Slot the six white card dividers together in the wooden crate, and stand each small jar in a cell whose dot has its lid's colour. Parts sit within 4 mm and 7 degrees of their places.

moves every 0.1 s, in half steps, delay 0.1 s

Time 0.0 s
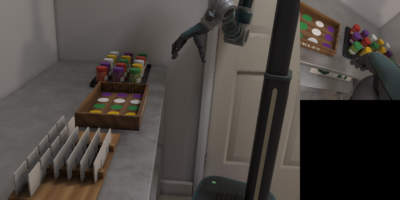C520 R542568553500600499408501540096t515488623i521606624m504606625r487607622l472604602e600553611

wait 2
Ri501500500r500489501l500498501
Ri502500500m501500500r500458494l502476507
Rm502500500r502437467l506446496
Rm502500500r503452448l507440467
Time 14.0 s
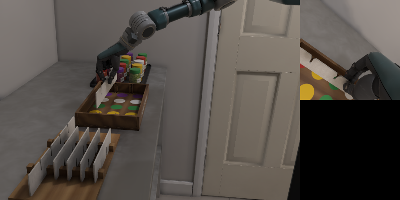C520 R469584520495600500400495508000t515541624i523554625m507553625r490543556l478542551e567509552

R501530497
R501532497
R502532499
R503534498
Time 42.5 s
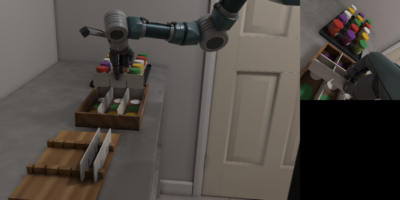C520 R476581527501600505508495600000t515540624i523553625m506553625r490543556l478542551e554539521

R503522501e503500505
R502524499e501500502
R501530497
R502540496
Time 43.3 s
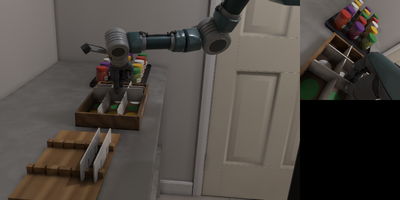C520 R476595527500600504507496600000t515540624i523553625m506553625r490543556l478542551e556541518

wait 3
R502502499t502514495i499493497m500494497
R503500498t500505498i500498499m500498499
Rt500499500i500501500m500501500
R501500497t500499500i499501500m500501500
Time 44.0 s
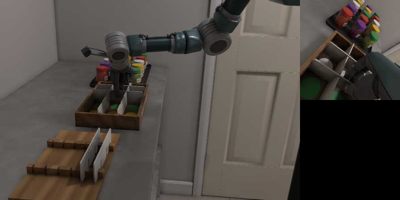C520 R477597527500600504507496600000t515540624i524554625m506554625r490543556l478542551e556541518

Rt500498500i499502500m500502500
R502494499t500498500i500502500m500502500
R503474498t500495500i500505500m500505500r500499501l500499501
R502450496r500499502
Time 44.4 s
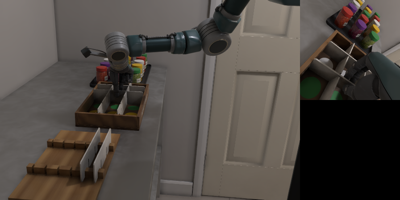C520 R477596527501600504507496600004t515537624i523557625m506556625r490543556l478542551e556541518

R500436478500492500500i500503500r500498506l501498505e497488517
R499436455500482500500r500499504l501499504e496490515
R499460433500472500500r500499507l501498504e499498503
R497486420499464498500l501499503e501504494
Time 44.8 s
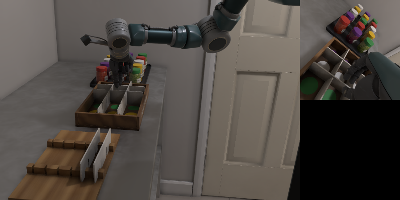C520 R476585523500600504501496600012t515534624i523560625m506560625r490541561l479540555e556540520

R497502413499462498500r500499503e499506488
R498502415500462500500r500500502l500500502
R496502416500462500500r500500501
R496502416499462498500
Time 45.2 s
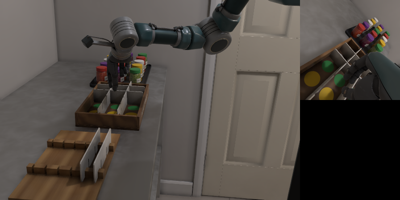C520 R475584503499600504470496595012t515533624i523560625m506560625r490540566l479539559e556541517

R497502413499462498500
R497502413500464500500e488504486
R497502413498464501500e485502486
R496502416497462499500
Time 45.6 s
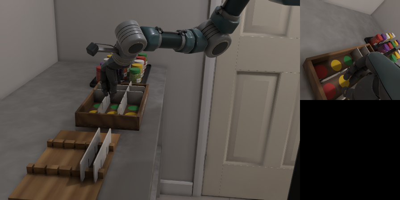C520 R474584487499600503448497585012t515533624i523560625m506560625r490540566l479539559e554543514

R496502416499462498500
R497502413499462498500
R497502413500462500500
R496502416498462501500e479498480
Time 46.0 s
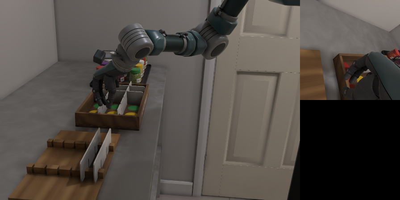C520 R473585469500600502426498567012t515533624i523560625m506560625r490540566l479539559e551543510

R496502416497464499500e478496481
R496502416499464498500e477498477
R498502415500462500500e478500474
R497502413500462500500e477498472
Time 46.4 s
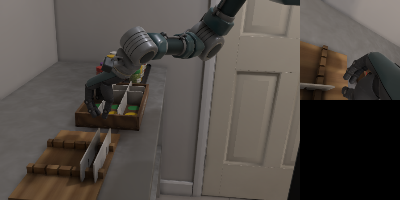C520 R471586449500600501409499541012t515533624i523560625m506560625r490540566l479539559e545543503

R496502416499462498500e474496472
R497502420497464499500e477496472
R499500433497472499500e480496477
R500500454500480500500
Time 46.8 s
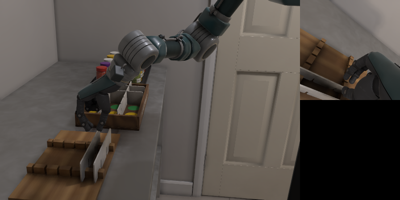C520 R470586431500600500401500515012t515533624i523560625m506560625r490540566l479539559e540542497

R500500476500490500500
R502500492
hold
hold
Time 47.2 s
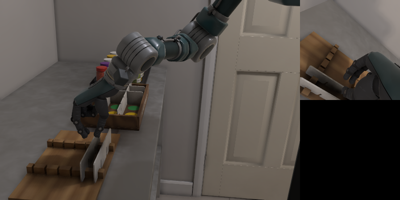C520 R470586427500600500400500509012t515533624i523560625m506560625r490540566l479539559e539542496

R499518498
R499538498498498501500
R501546497
R502540499
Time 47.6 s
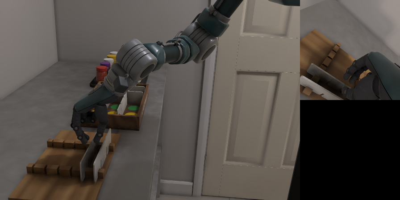C520 R470592427500600499400500508012t515533624i523560625m506560625r490540566l479539559e540543496

R501524497
hold
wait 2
Rt500505500i500495500m500495500
hold
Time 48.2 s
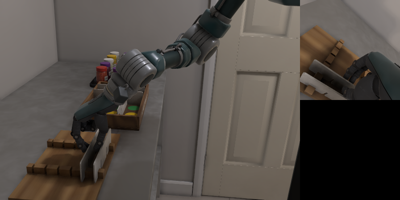C520 R469596427500600499400500508012t515533624i523560625m506560625r490540566l479539559e541544495

Rt500505500i500495500m500495500
Rt500505500i500495500m500495500
Rt500505500i500495500m500495500
Rt501505498i500498499m500498499
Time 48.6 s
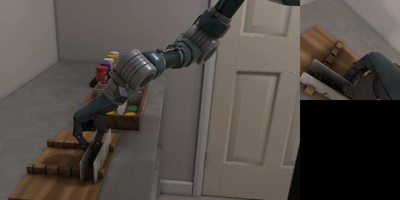C520 R469596427500600499400500508001t515538625i524555626m506554626r490540566l479539559e541544495

Rt501512495i499496498m500496497r500500498l500501499
Rt502519492i498493496m500493495r500500497l501500497
R503486498i498492496r500500497l501501497
R503462498t502518493i498491496m499491495r500500497
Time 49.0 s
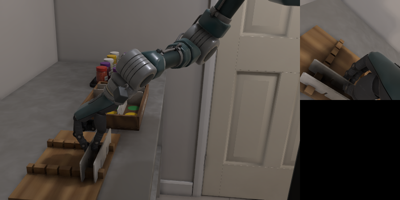C520 R469596427500600499400500508000t515540624i524554625m506554625r490540564l479539558e541544495

R502436506500504500500r500500497l501501498e485488510
R502418518500510500500r500500497l500500498e483486514
R505428535502520499500r500500497l500500498e491490516
R505462554503530501500e506498515
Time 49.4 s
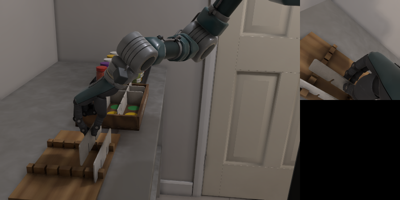C520 R470582430499600499401500513000t515541624i524554625m506553625r490540560l479540554e539542498

R506488566501538502500r500501497l500501498e517504518
R507498570501540502500e520506518
R507500570503538501500e517504518
R505500569502538499500r499501499l500501499
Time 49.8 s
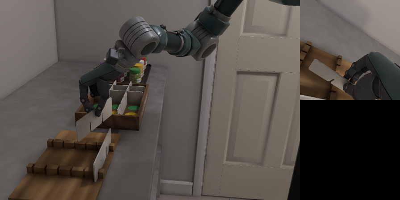C520 R471579442499600500407499536000t515541624i524554625m506553625r490541557l479541552e542542501

R507500570500540500500
R507500570501540502500
R505500569503538501500r500501499
R505498569503538501500e510498515
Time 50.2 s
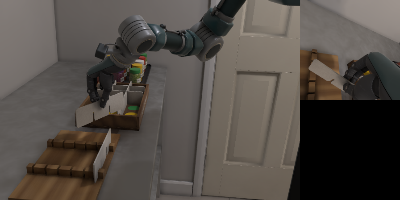C520 R472579460499600501423498564000t515541624i524554625m506553625r490542557l478542551e547544505

R507500570503538501500e510498518
R507500570501538502500e510500515
R505500569501538502500e509500510
R505498569502538499500e508498509
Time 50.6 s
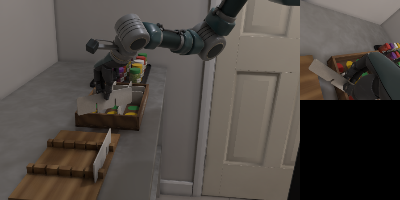C520 R473579476499600502445498583000t515541624i524554625m506553625r490543556l478542551e550544509

R507498568502540499500e506498508
R505500569501540502500e505498511
R507500570501538502500
R507498570503538501500
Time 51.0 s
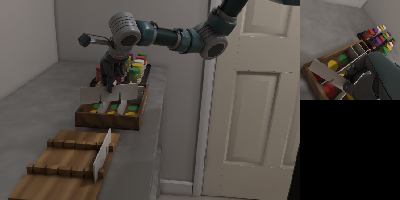C520 R474579489499600503468497595000t515541624i524554625m506553625r490543556l478542551e551543510

R505498569503538501500
R504498567501538502500e502504492
R506502559501534502500e508514476
R507510543502526499500e505512479
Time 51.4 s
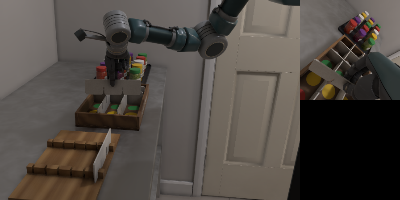C520 R475579506500600504499496600000t515541624i524554625m506553625r490543556l478542551e552544509

R505510525502514499500e500504493
hold
hold
hold
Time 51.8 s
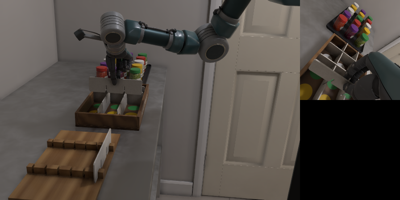C520 R475581511501600504508496600000t515541624i524554625m506553625r490543556l478542551e552545508

hold
hold
R500508500
R499518503498500501500
R501524502
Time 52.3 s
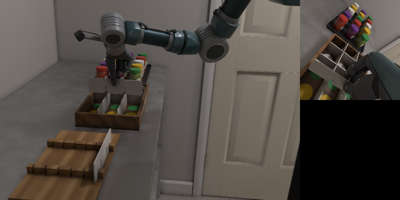C520 R475582512500600504508496600000t515541624i524554625m506553625r490543556l478542551e552545508

R502524499
R502532496
R502540496
R503546498
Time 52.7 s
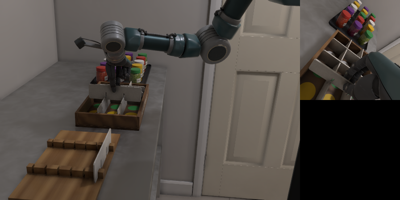C520 R475588512500600503508497600000t515541624i524554625m506553625r490543556l478542551e553546507

R502544499
R502536499
R502526499
hold
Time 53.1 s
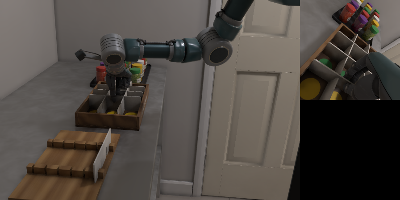C520 R475597512500600504508496600000t515541624i524553625m506553625r490543556l478542551e554547504

R503506498
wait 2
R502504499t501509497i499496498m500496498
R502500499t501500500i500499500m500499500
Rt500499500i500501500m500501500
Rt500499500i500502500m500502500
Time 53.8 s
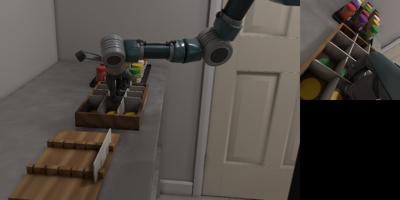C520 R475597512500600504508496600000t515539624i524554625m506554625r490543556l478542551e554547504

R502500496t500499500i500503500m500502500
R502494496t500498500i500503500m500503500
R503474498t500495499i500504500m500504500r500500503l500499503
R502452496t500496500m500504500r500499504
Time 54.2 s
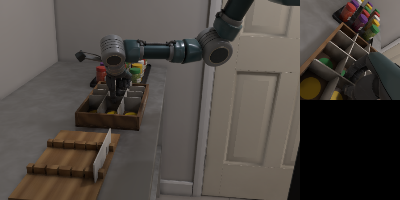C520 R475595512500600503508497600007t515536624i524558625m506558625r490542557l478541552e554547505

R503436479500490500500r500497504l501498506e494492516
R502436460500480500500r500498505e497492517
R504460445500472500500i500501500r500499505l500500503
R505486432499466498500r500501503l500500502
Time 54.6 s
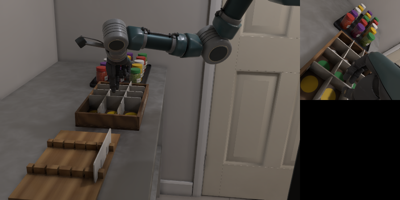C520 R475584505499600503495497600012t515533624i524560625m506560625r490540563l479539558e554546507

R505500425499462498500r500500502
R503502426500462500500r500500502
R504504427500462500500l501500501
R504502427499462498500e502500499
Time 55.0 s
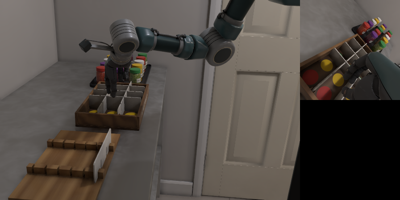C520 R476584491499600503471497596012t515533624i524560625m506560625r490540566l478539559e556547505

R504502427499462498500e499500498
R504502427500462500500e498500497
R505502425500462500500
R504502427500462500500
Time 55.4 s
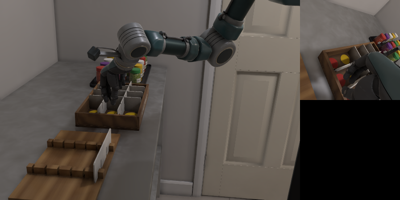C520 R476585473499600502442498582012t515533624i524560625m506560625r490540566l479539559e556548504

R504502427497464499500
R504502427497464499500
R503502426500462500500
R504502427500462500500e486498493
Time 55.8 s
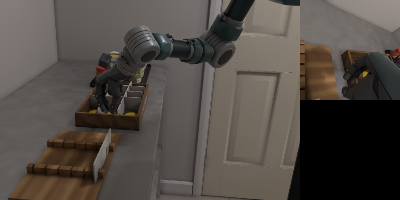C520 R477585458499600502422499562012t515533624i524560625m506560625r490540566l479539559e554548501

R504502427499462498500e484496494
R504502427499462498500e484496491
R504502427500462500500e485498488
R504500427498462501500e484498487
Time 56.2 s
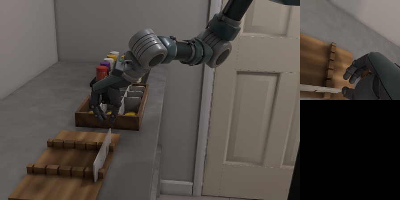C520 R477586443500600501407499538012t515533624i524560625m506560625r490540566l479539559e551547499

R504500427497464499500e481496486
R503502430499464498500
R502502443500470500500
R504502459500480500500
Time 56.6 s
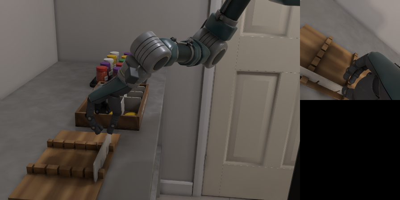C520 R477586430500600501401500515012t515533624i524560625m506560625r490540566l479539559e548547496

R503500479498490501500
R502498492
hold
R502498499500500500500
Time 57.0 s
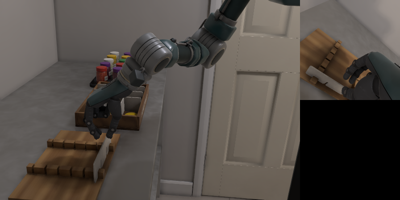C520 R477586426500600500400500509012t515533624i524560625m506560625r490540566l479539559e546547495

R502502499
R499518498
R499536498
R499544498
R502542499
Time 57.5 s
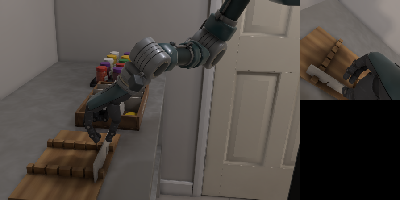C520 R477591426500600500400500509012t515533624i524560625m506560625r490540566l479539559e548547494

R503526498
R502508499500500500500
hold
hold
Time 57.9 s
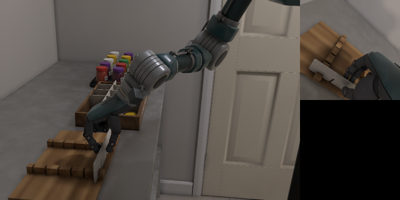C520 R477596426500600500400500508012t515533624i524560625m506560625r490540566l479539559e548548494

hold
Rt500503500i500499501m500498501
Rt500505500i500496501m500496501
Rt500505500i500495500m500495500
Rt500505500i499493500m500494500
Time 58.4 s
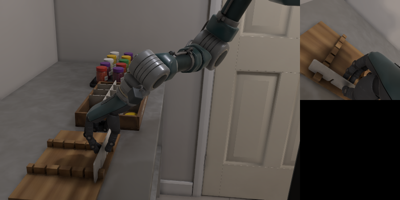C520 R477596426500600500400500509008t515536625i524559626m506558626r490540566l479539559e548548494

Rt500505500i500493500m500494500
Rt500501499i500498499m500499499
Rt501509496i499497497m500497497r500500499l500500499
Rt502516494i498495497m499494496r500500497l500500497
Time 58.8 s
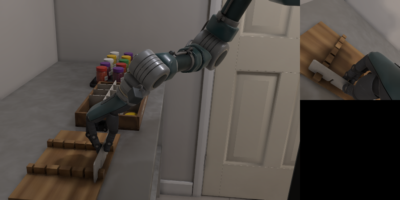C520 R477596426500600500400500509000t515538625i524553626m507553626r490540566l479539559e548548494

R503496498t502519493i498492497m499492496
R503474498t502517493r500500497l501500497
R502450499i498491496r500500497e485492506
R500426507500506500500r500500497l500500498e481490508
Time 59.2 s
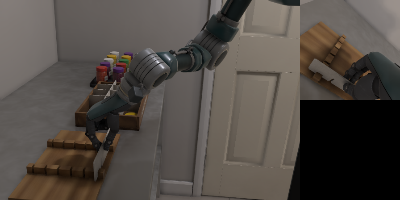C520 R477594426500600500400500509000t515541624i524554625m506554625r490540563l479539556e548548494

R502420521500514500500m499491496r500500497l500500498e485490506
R500444536500526500500e496496505
R500476550500536500500r500501497l500501498
R500494558503538501500
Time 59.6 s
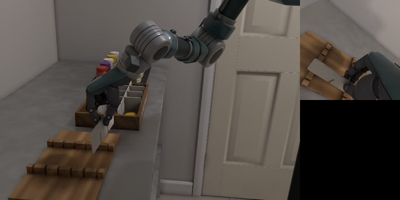C520 R477579431500600500402500519000t515541624i524553625m506554625r490540560l479540554e546546496

R499498559503538501500
R498502557503538501500r500501499l500501499
R498502557501538502500
R499500556501540502500e506502506
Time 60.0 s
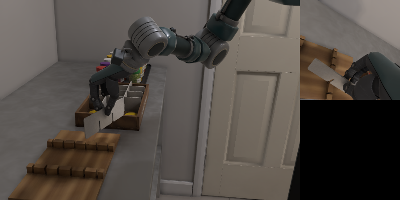C520 R476579445499600501413499549000t515541624i524553625m506554625r490541557l478541552e550548497

R499498556503540501500r499501499l500501499
R498498557503538501500
R499500556501538502500
R499500556501538502500
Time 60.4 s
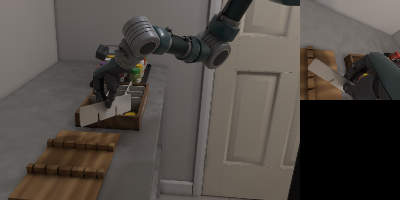C520 R476579457499600502428498570000t515541624i524553625m506554625r490542556l478542551e551548497

R499500556500538500500
R499500556502538499500
R499498556503538501500e495496503
R499498556501538502500e493496504
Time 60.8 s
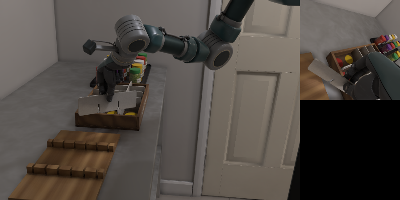C520 R475579469500600502451498587000t515541624i524553625m506554625r490542556l478542551e552548497

R499498559501538502500
R498500557503538501500e500504483
R496498555503538501500e505512458
R501500555503538501500e506514448
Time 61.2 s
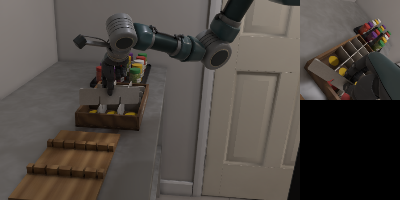C520 R474579484500600503481497598000t515541624i524553625m506554625r490542556l478542551e552549494

R501500552501538502500e500508454
R500506543501530502500e495502472
R501510531503520501500
R501508516503510501500
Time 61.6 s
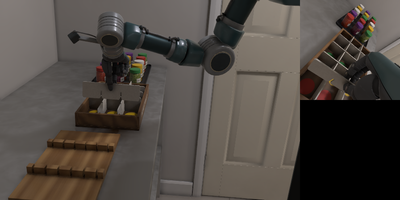C520 R474579494500600504504496600000t515541624i524553625m506554625r490542556l478542551e552550487

hold
hold
hold
hold
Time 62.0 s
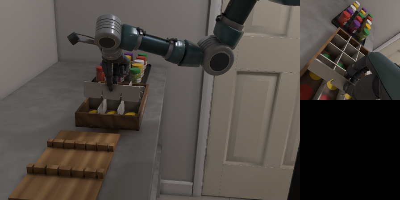C520 R474581496500600505508495600000t515541624i524553625m506554625r490542556l478542551e551550487

R499508498502500496500
R499516498504500492500
R499520498
R501524497m500491495r500501499
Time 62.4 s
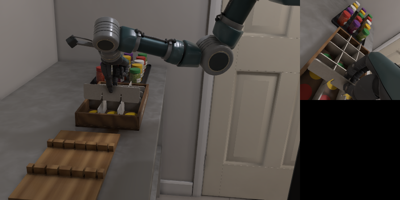C520 R474582496503600506508494599000t515541624i524553625m506554625r490542556l478542551e550550487

R502532499
R502540499
R503546498
R502546496
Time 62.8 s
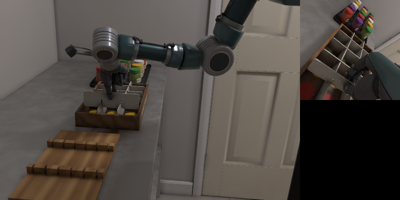C520 R474589496504600507508493599000t515541624i524553625m507553625r490543556l478542551e551550486

R501538497
R502528499
R503516498
R503506498
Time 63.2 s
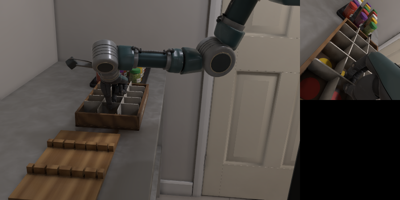C520 R473597496504600507508493599000t515541624i524553625m507553625r490543556l478542551e552550484

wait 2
R503502498t501508497i499496499m499496498
R502500499t501500500i500500501m500499500
Rt500499500i500501500m500501500
Rt500499500i500501499m500502500
